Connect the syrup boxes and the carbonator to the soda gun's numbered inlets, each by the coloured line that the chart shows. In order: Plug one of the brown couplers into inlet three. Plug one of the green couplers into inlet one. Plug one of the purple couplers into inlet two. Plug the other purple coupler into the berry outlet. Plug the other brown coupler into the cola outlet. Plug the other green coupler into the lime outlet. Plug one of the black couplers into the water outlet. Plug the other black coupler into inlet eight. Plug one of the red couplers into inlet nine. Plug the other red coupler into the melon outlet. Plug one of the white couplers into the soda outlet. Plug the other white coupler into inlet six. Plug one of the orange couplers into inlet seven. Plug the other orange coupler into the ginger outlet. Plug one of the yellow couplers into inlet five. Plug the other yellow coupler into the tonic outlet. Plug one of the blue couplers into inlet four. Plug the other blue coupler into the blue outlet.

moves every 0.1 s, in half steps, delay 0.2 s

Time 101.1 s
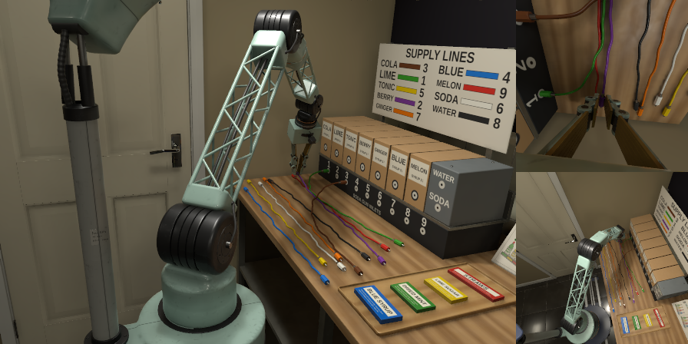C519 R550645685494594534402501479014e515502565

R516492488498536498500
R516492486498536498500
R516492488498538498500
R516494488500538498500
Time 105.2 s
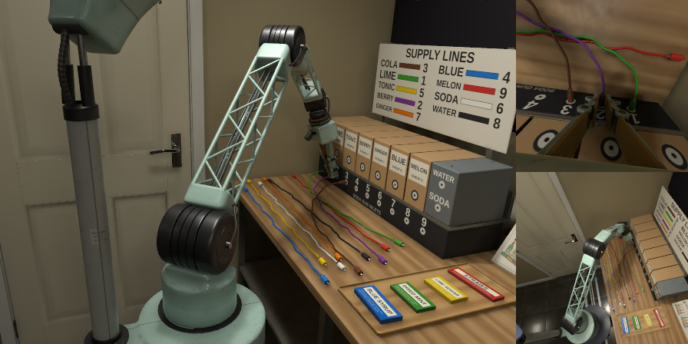C519 R587646678531594510469500595015e520512573

R502500500
R496500499
R496500497
hold
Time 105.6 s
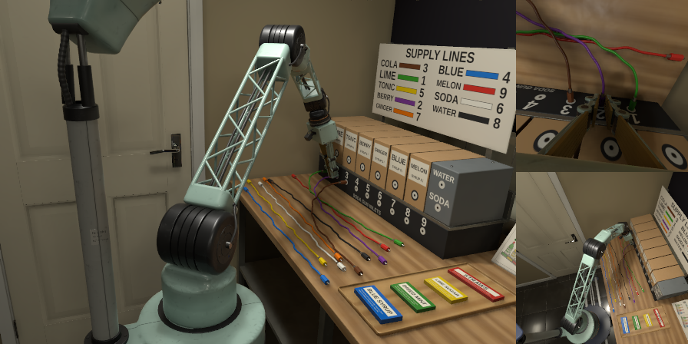C519 R587646678531594511469500595014e519512573

R498500498498500502500
hold
R498500498
R500500498
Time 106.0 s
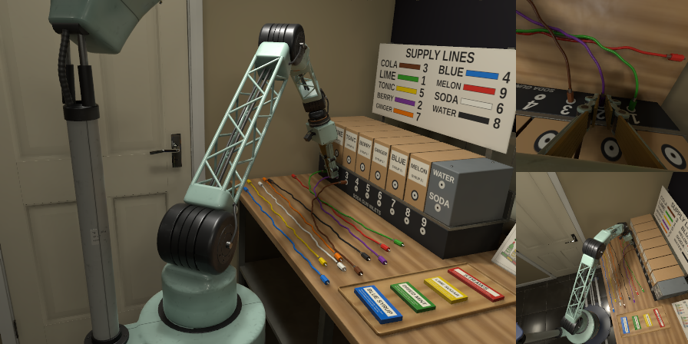C519 R587646678532594511468500595014e519511572

R502500500500500502510
hold
hold
hold
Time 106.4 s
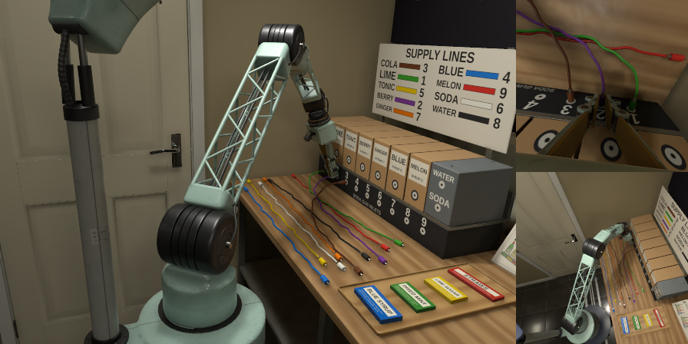C519 R587646678532594511468500595014e519511573

hold
hold
hold
hold
hold
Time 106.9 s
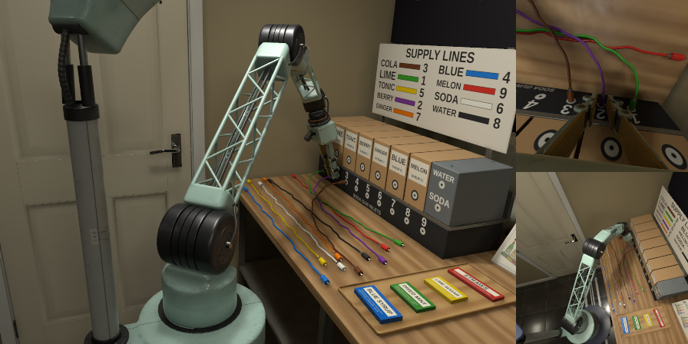C519 R587646678533594511468500595025e519512573

hold
R485482494
R470464485
R463448466500506500500
R466454444498514500500
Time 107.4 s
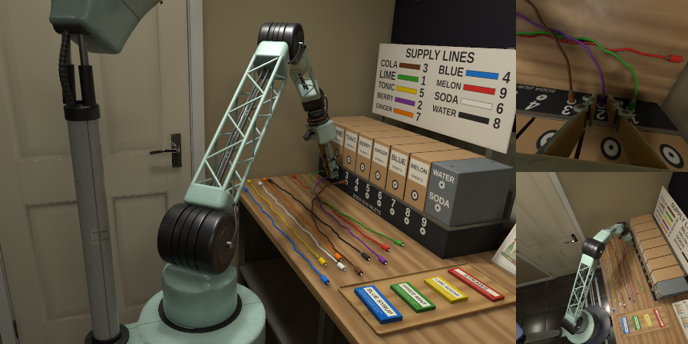C519 R585644677533594511468500595025e518510572

R484470419498524500500
R502490403498530502500
R514502395497534504500
R514502395497536504500
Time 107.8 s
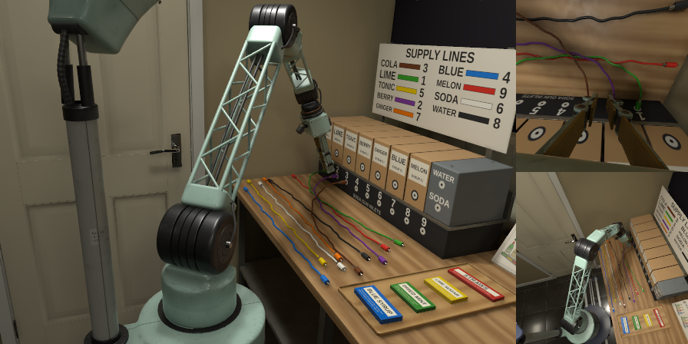C519 R580636663535593508481499598025e512499563

R514500395496536501500
R514504395494534501500
R514502393496534501500
R514502395496536501500
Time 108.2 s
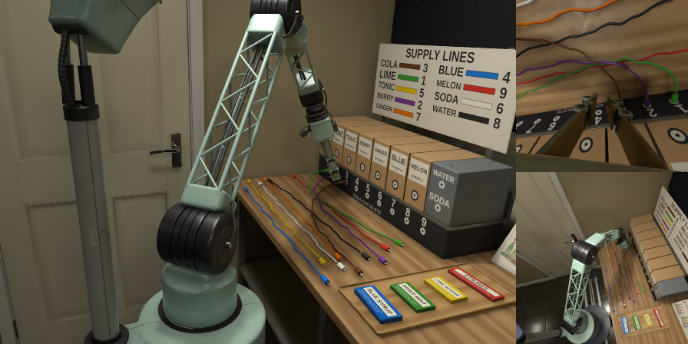C519 R582636640535594500506498600025e513490553

R514502395496536501500
R514504395494534501500
R512502393494534501500
R514502395496536501500
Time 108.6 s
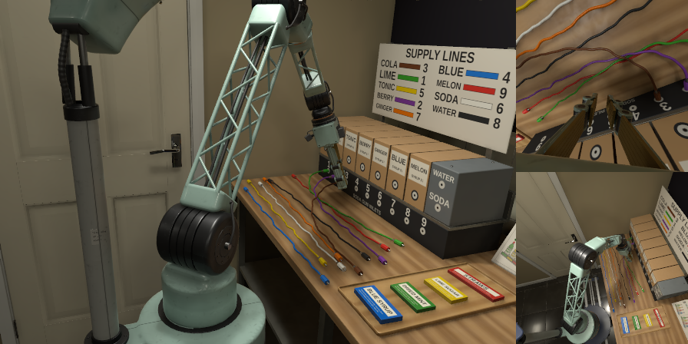C519 R585636620534594493528497596025e514484544

R514502395496536501500
R514502395496536501500
R514502395496534501500
R514502395496534501500
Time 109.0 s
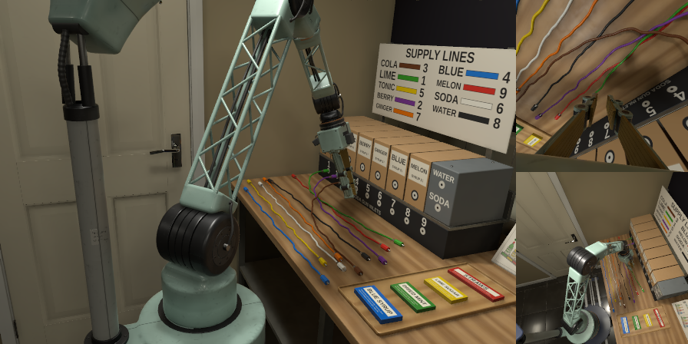C519 R587637597530594484552498586025e516479534

R514502397496536501500
R512502395496536501500
R512502395496534501500
R514502395496534501500
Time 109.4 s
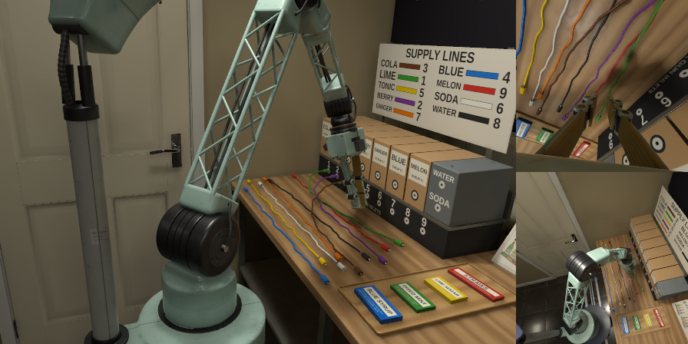C519 R590637571524594476574498567025e519475525

R514502395496534501500
R514502395496534501500
R514502395496536499500
R512504397496534499500
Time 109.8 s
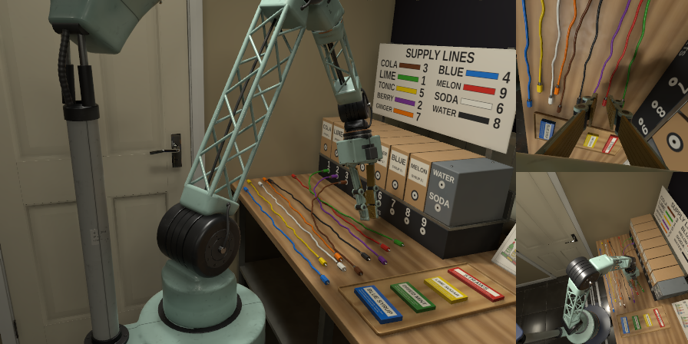C519 R593638548516594471588499547025e523472515

R512516405496530501500
R511530417496524501500
R510536447496514499500
R504530476
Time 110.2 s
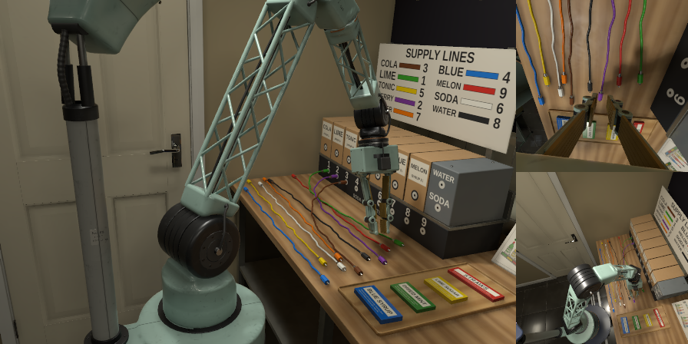C519 R595640527508595468597500524025e528470506

R503522492
R503514496
R502508498
hold
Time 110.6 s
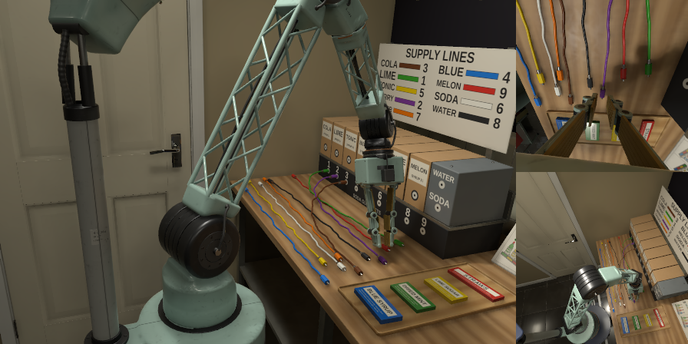C519 R596646521507594467598500521025e533472505

R500502500
hold
hold
hold
R500522500500498500500
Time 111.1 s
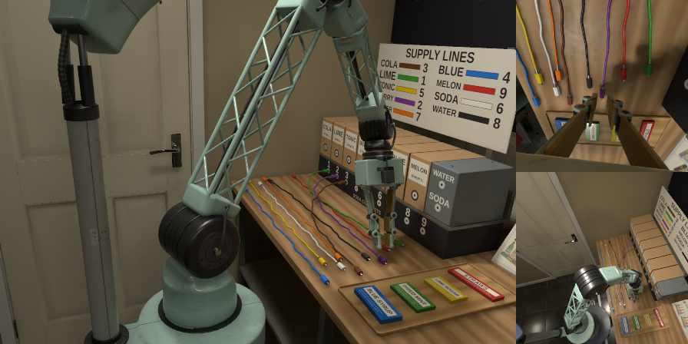C519 R596647521508594467598500521025e534473506

R498542500
R498546500500498500500
R498536500500496500500
R500522502
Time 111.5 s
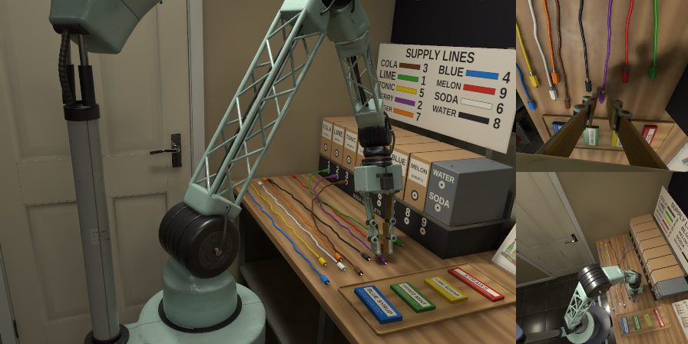C519 R596652521508594466598500522025e537475508

R502510502
R500502500
hold
hold
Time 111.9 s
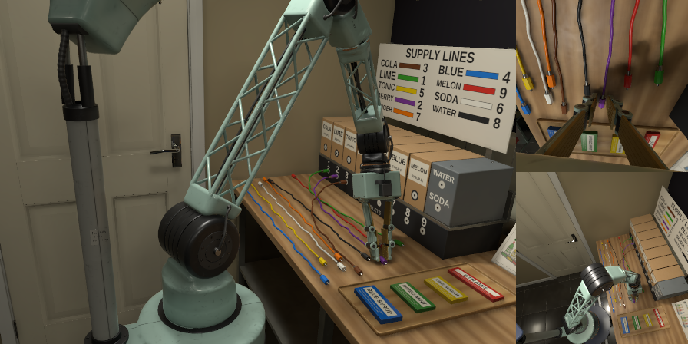C519 R596657521508594466597500523025e540478511

R500500500500500500475
hold
hold
hold
hold
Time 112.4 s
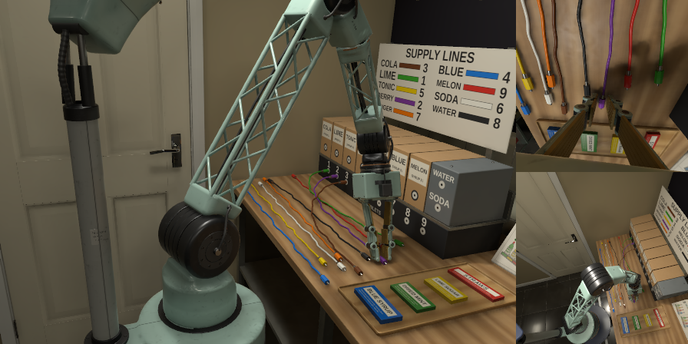C519 R596657521508594466597500523021e540478511

hold
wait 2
R500476500
R496452501500498500500
R470440510500492500500
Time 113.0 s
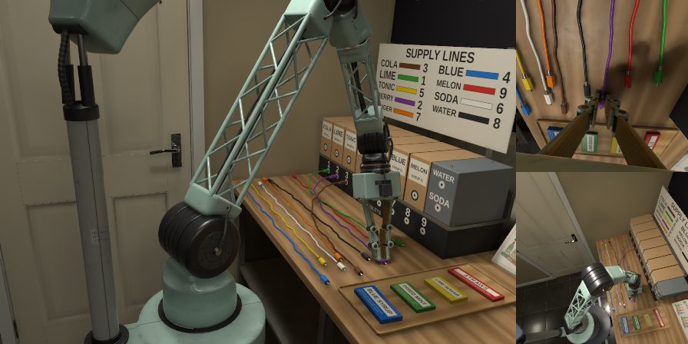C519 R596657521508594466597500523014e540478511

R444446520500484500500
R419462530498476500500
R406482536500472502500
R401494540499470504500
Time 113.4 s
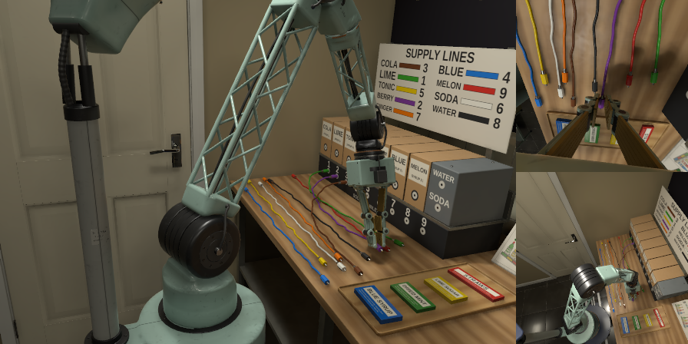C519 R590646524511594468595499530014e528470506

R404494544499470506500
R413496554501468506500
R423498557501466506500
R434496563501466506500
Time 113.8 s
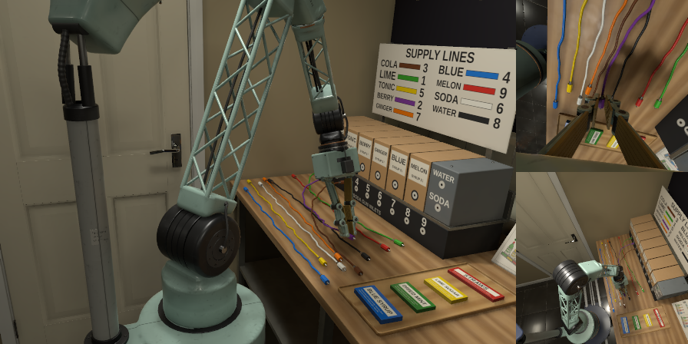C519 R569642533520593470586498551014e511465508

R443496566501464506500
R453498570501464506500
R459500573503464505500
R464500576503464505500
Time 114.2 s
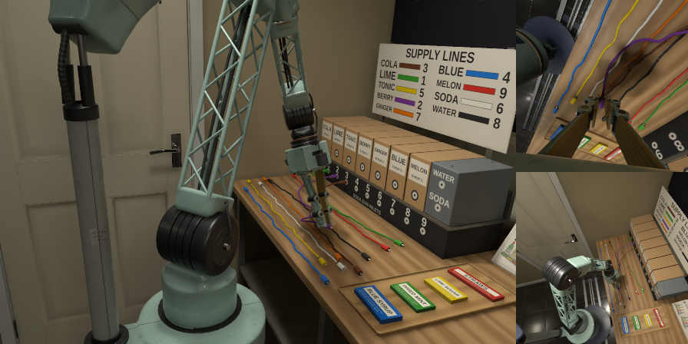C519 R554641546527593475569500573014e500463511

R470498576503464505500
R480496580504464503500
R486494581502462502500
R495490584502462502500
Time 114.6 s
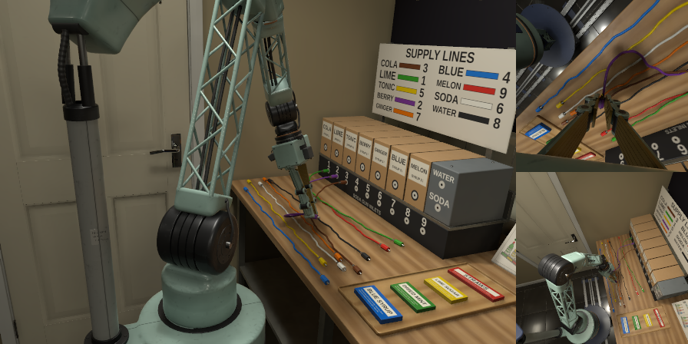C519 R546641562531593483546501589014e494464515

R507486588504464503500
R522480592504464501500
R536476594504464501500
R549472590504468501500
